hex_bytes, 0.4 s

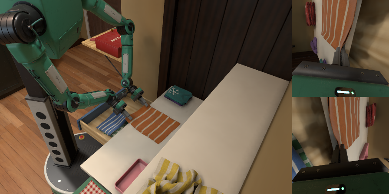R -76 1018 955, 71 50 -49, 41 -86 -29, 3. L 28 1015 1080, 66 50 -56, -37 87 34, 3. Base. Camera 1812, 2 66 75, 100 -3 0

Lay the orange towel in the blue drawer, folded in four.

7A2A6B712AB87F47F8FFF8585B070D5A57FF7FEFFF800800800
